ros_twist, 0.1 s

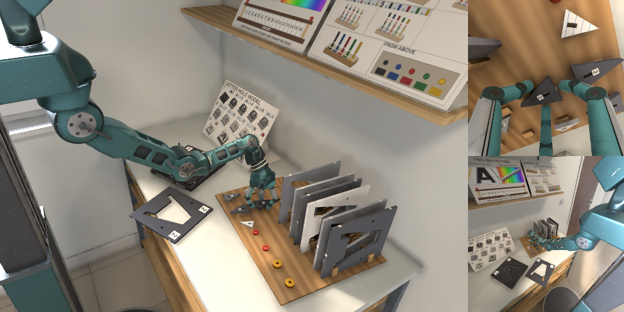R 620 -11 870, 0 0 -100, -41 91 0, 50, tips 0 -33 152, 29 17 153, -29 17 152. Base. Camera 51 -792 1713, 42 72 -55, 87 -50 1

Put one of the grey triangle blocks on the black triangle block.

twist: {linear: {x: 0.006, y: 0.001, z: -0.014}, angular: {x: 0.00, y: 0.00, z: 0.00}}
gripper: {position: 0.051}
thumb: {thumb_x: 0.000, thumb_y: 0.000, thumb_z: 0.000}
index: {index_x: 0.000, index_y: 0.000, index_z: 0.000}
middle: {middle_x: 0.000, middle_y: 0.000, middle_z: 0.000}
cmd_vel: {linear: {x: 0.000, y: 0.000}, angular: {z: 0.00}}
